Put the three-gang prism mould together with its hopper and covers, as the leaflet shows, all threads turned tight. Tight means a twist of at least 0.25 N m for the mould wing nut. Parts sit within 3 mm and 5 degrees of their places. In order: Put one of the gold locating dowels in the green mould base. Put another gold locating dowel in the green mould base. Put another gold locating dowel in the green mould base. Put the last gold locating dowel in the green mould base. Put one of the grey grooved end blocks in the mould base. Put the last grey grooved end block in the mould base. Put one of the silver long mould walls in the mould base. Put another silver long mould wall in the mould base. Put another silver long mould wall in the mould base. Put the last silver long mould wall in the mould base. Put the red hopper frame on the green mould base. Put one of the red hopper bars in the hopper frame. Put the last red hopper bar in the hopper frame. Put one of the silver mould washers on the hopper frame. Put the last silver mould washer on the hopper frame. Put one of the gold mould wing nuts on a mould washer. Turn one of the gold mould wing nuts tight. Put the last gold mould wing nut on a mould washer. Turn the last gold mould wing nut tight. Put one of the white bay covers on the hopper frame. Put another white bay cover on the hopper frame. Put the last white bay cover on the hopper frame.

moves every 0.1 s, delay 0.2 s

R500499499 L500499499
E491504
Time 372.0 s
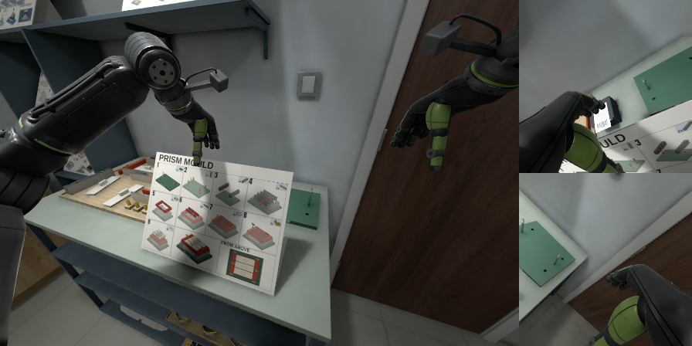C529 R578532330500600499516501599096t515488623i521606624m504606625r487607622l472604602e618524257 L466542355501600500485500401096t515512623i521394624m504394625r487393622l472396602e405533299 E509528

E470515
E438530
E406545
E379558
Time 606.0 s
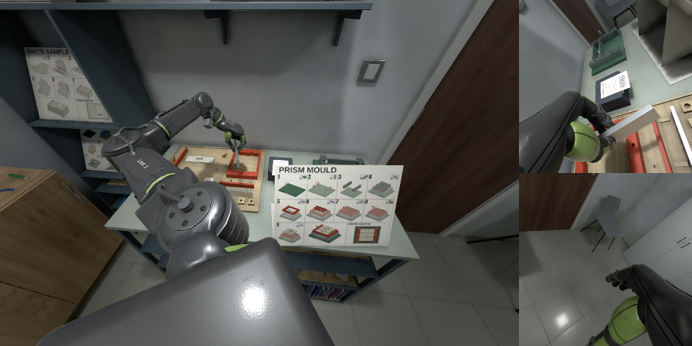C543 R612555173500600500591500542096t515488623i521606624m504606625r487607622l472604602e563552107 L479607401501600499401501488005t515463624i524443625m506442625r490458556l478458551e426562332 E566543

L508511497500507500500
L503512498
L501505499
hold
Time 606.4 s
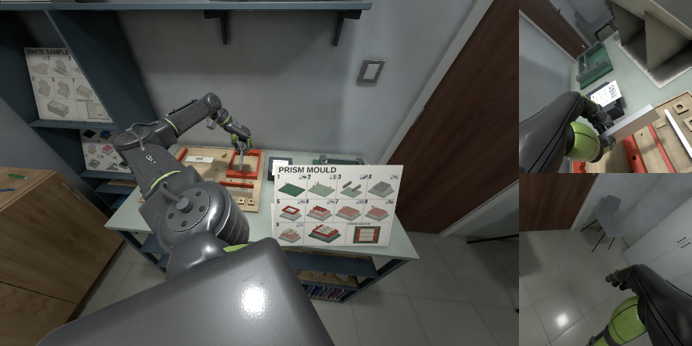C543 R611555173500600500591500542096t515488623i521606624m504606625r487607622l472604602e562552107 L483612400501600499400501497005t515463624i524443625m506442625r490458556l478458551e428562335 E566543

L500497498
hold
B503500497
B513502488
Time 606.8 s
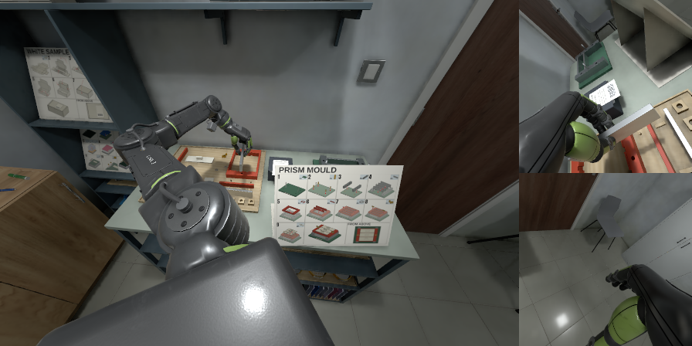C543 R612555173500600500591500542096t515488623i521606624m504606625r487607622l472604602e563552107 L482612400501600499400501497005t515463624i524443625m506442625r490458556l478458551e428562335 E566543

Lm500510495r500499499 B527504475
B540505464
B549505456
B554506452
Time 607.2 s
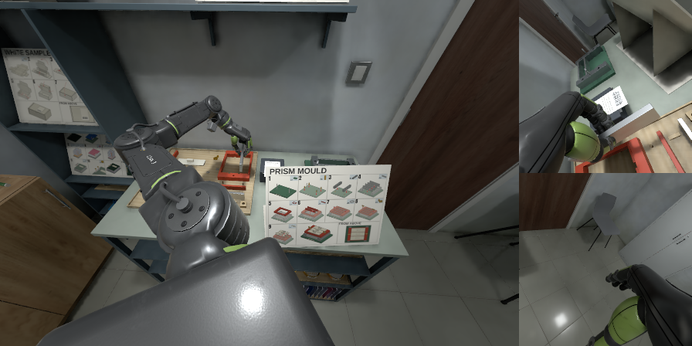C543 R613555173500600500591500541096t515488623i521606624m504606625r487607622l472604602e566551108 L484611400501600499400501497005t515463624i524443625m506443625r490457556l478458551e431562337 E566543

B554506451
B550505454
B542505461
B531504472
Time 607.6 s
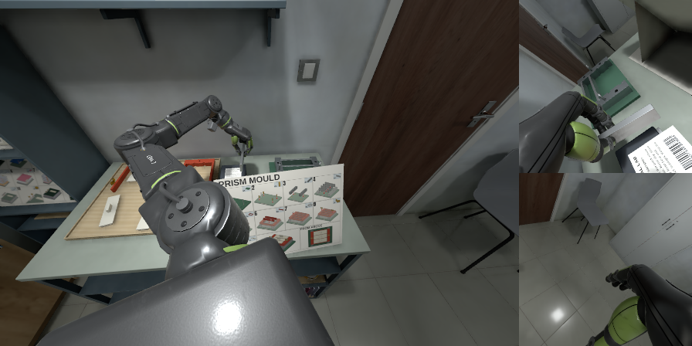C543 R611555172500600500591501542096t515488623i521606624m504606625r487607622l472604602e561552105 L482612399500600499400500497005t515463624i524443625m507443625r490457556l478458551e427562334 E566543

B517502484
hold
hold
hold
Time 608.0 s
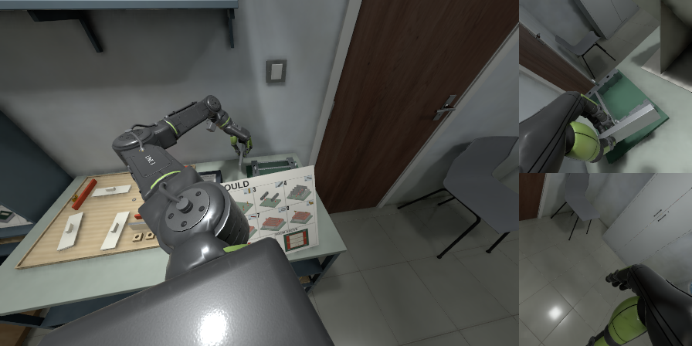C543 R611555172500600500591501542096t515488623i521606624m504606625r487607622l472604602e560552105 L481612399500600499400500497005t515463624i524443625m507443625r490457556l478458551e426562333 E566543

hold
hold
hold
hold
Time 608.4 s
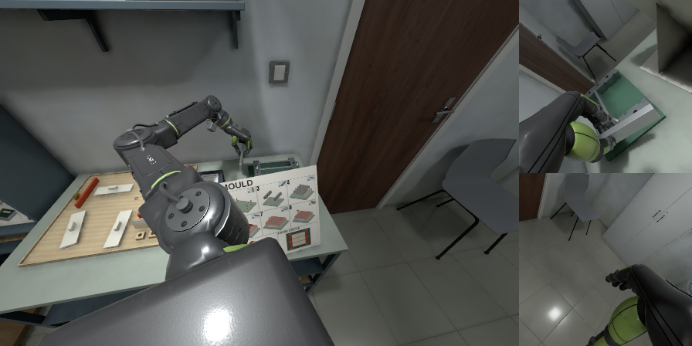C543 R612555173500600500591500542096t515488623i521606624m504606625r487607622l472604602e563552107 L482612400501600499400501497005t515463624i524443625m507443625r490457556l478458551e429562335 E566543

hold
hold
hold
L505497498500504500500
